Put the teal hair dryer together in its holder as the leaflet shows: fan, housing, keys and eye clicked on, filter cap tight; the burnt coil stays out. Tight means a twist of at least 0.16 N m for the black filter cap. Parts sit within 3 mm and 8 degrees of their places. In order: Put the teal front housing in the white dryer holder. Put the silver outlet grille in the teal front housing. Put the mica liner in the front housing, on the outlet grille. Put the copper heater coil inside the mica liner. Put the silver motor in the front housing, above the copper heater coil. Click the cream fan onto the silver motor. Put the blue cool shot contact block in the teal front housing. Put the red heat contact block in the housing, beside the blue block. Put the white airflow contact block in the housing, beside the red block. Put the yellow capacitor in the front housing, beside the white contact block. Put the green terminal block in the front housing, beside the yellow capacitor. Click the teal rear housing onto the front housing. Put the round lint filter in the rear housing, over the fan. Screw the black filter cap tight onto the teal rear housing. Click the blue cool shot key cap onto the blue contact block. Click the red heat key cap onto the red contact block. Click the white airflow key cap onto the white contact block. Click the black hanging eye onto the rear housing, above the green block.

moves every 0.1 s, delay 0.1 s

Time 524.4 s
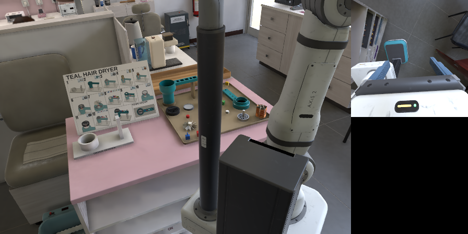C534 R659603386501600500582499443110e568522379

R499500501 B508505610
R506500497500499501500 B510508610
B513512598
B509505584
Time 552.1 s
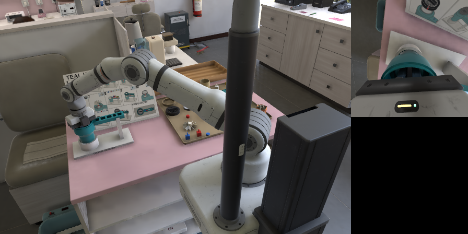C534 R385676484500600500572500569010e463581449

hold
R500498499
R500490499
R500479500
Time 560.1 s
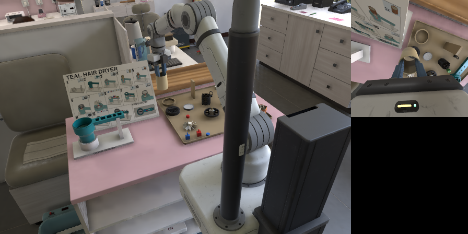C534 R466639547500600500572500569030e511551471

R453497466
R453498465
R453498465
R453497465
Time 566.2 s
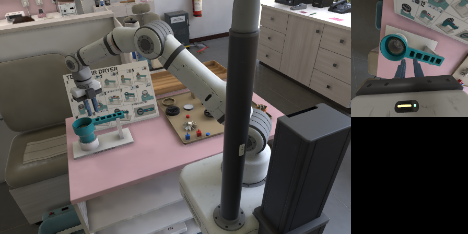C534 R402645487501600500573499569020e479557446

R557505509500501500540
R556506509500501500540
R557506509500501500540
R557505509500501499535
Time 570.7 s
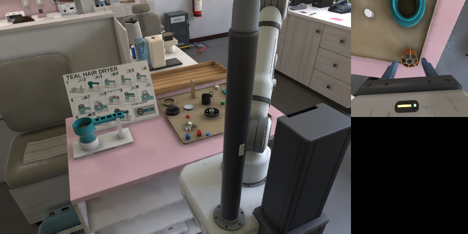C534 R593674527500600500580500560066e570545470

R500503500
hold
hold
R500500500500500500472
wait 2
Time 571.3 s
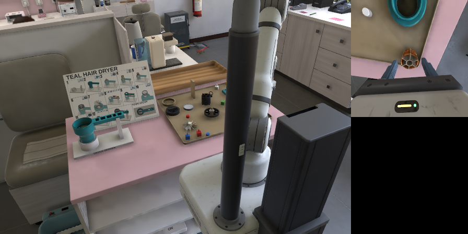C534 R593676527500600500580500560066e571546472

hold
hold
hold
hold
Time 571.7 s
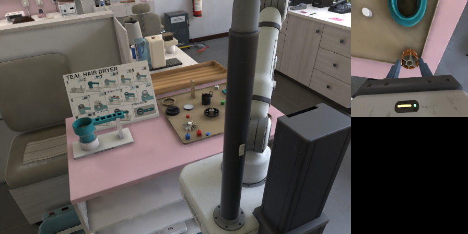C534 R593676527500600500580500560048e571546472

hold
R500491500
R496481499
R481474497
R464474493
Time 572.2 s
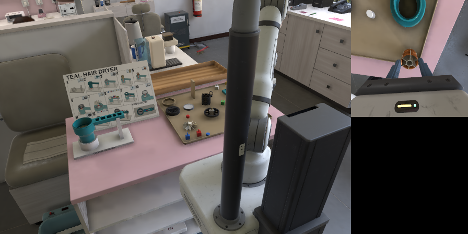C534 R592671527500600500580500560049e570544470

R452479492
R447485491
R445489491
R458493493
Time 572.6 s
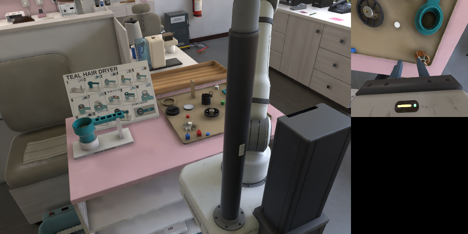C534 R573663523501600500580499560038e559537462

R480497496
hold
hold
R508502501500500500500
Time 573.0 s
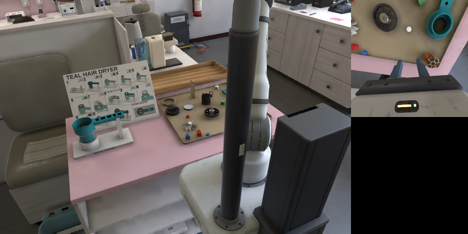C534 R565662521500600500580500560038e554535459

R517504502500500500528
R532507505
R540509506
R536510505
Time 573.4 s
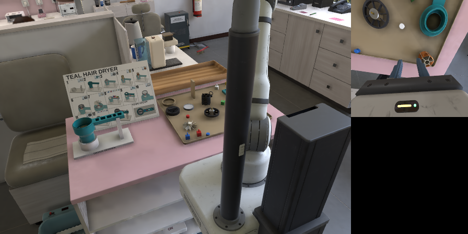C534 R574664523500600500580500560042e558536461

R526509503500500500500
R514507502
R506506501
R502504501
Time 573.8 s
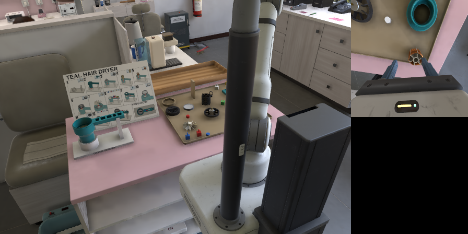C534 R583668524500600500580500560066e564540465

hold
hold
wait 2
R506503500
R511508501
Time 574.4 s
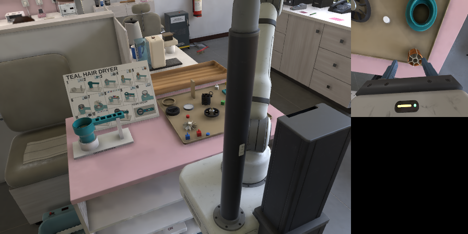C534 R583668525500600500580500560066e564540466

R513514502
R511517502
R506515500
R503509500
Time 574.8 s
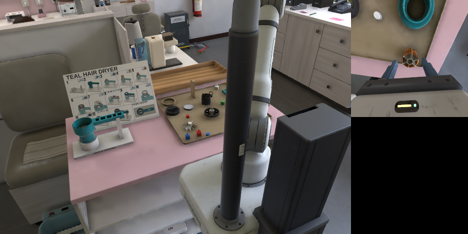C534 R588675526500600500580500560066e568544470

R500504500
R500501500
hold
R500500500500500500472
R500500500
hold
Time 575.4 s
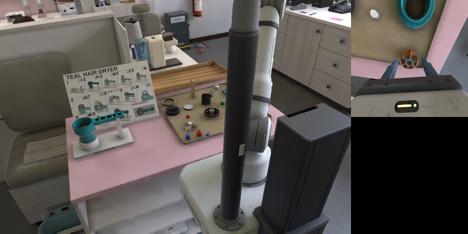C534 R589676526500600500580500560066e568545471

hold
hold
hold
hold
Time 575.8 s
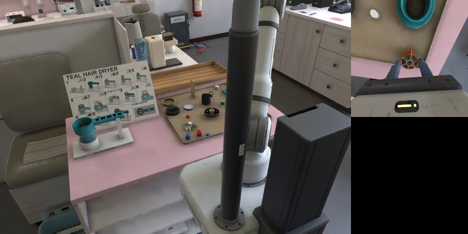C534 R588676526500600500580500560048e568545471

hold
R499490500
R494481499
R478475496
R460477493
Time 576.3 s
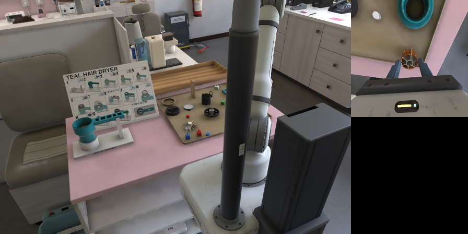C534 R588672526500600500580500560048e567543469

R448481491
R444485490
R444488490
R443489490
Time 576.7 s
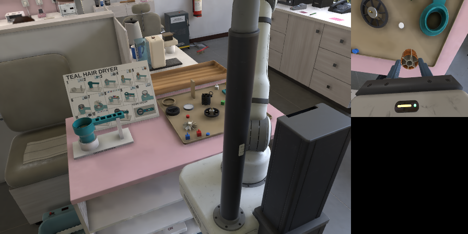C534 R569664522501600500580499560048e556536461

R443489490
R443488491
R443488491
R443488491
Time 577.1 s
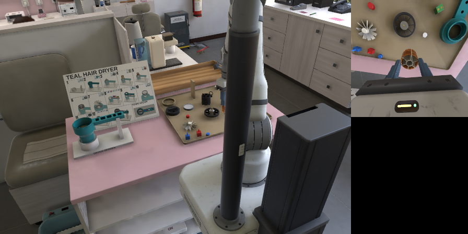C534 R546660517500600500580499560048e546532454

R443489490
R443489490
R443488491
R442488491
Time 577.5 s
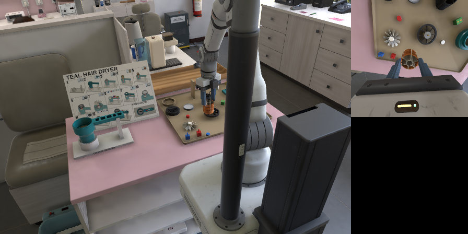C534 R522655512500600500580500560048e537530448

R442489491
R442489491500500500500
R443489491
R443488491
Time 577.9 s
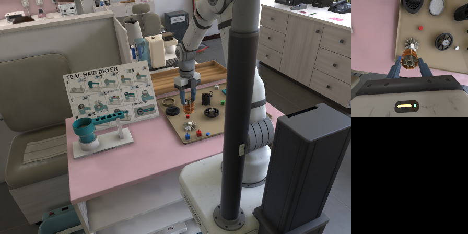C534 R499650507500600500580499560048e530530445

R443488491
R442489491
R442489491
R442489492
